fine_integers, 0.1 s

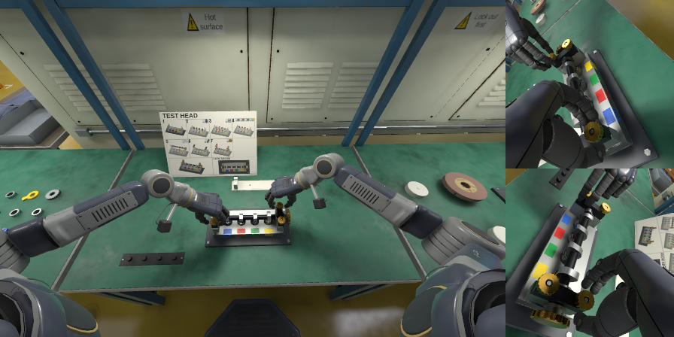R 451 -106 120, 0 -1 -100, 13 99 -1, 32, tips 15 23 124, 23 70 126, 7 70 125, -10 40 66, -21 39 59. L 393 126 118, 0 1 -100, -5 100 1, 31, tips 15 -24 124, 24 -70 125, 6 -70 125, -10 -40 64, -21 -40 58. Base. Camera 112 -1 711, 66 -1 -75, -2 -100 0
45055,-10561,12023,-2029,-31347,152,3163,1483,2345,12425,2330,7019,12567,663,6997,12496,-983,4017,6589,-2129,3863,5915,39265,12590,11807,-828,31363,161,3121,1494,-2377,12383,2395,-7018,12513,600,-6978,12484,-971,-3962,6415,-2150,-3952,5822,0,0,0

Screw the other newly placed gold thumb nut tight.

45027,-10397,12057,3916,-31157,27,3157,1498,2347,12427,2329,7073,12565,665,7003,12493,-988,4011,6577,-2082,3874,5874,39214,12602,11788,-6717,30682,87,3144,1524,-2407,12384,2390,-6967,12519,597,-6938,12479,-970,-3960,6590,-2090,-3937,5869,10,-1,2
